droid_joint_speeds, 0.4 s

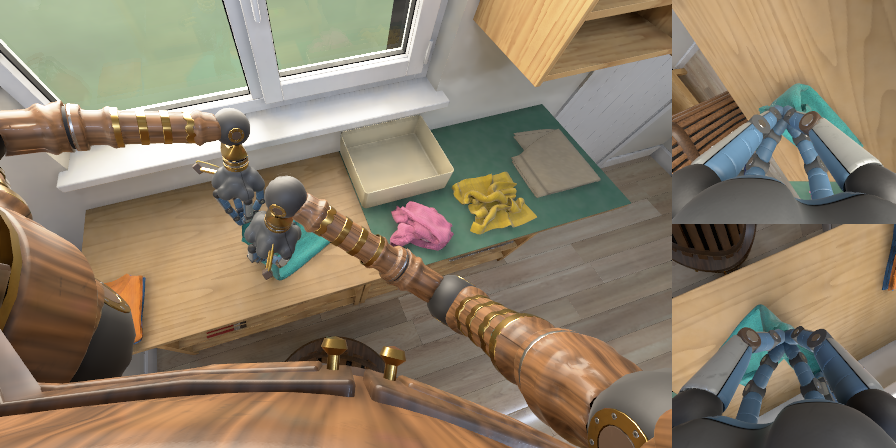R joints 3 26 -69 109 36 -100 29, 377 247 1006, -9 30 -95, 64 75 18, 1, tips 0 -10 178, 11 2 179, -1 10 178, -13 3 176. L joints 62 83 -118 113 83 -82 -85, 480 347 1005, -31 8 -95, 72 67 -18, 0, tips 0 7 181, 9 -3 183, -3 -6 177, -15 0 176. Torso joints 542. Base. Camera 99 15 1768, 46 7 -88, 15 -99 0

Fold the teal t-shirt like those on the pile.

[0.20, -0.09, 0.16, -0.01, 0.13, -0.05, 0.02, 1.00, 0.000, 0.000, 0.000, 0.000, 0.000, 0.000, 0.000, 0.000, 0.000, 0.000, 0.000, 0.000, -0.32, -0.06, 0.10, -0.27, 0.12, -0.17, 0.40, 1.00, 0.000, 0.000, 0.000, 0.000, 0.000, 0.000, 0.000, 0.000, 0.000, 0.000, 0.000, 0.000, 0.000, 0.000, 0.000, 0.000]
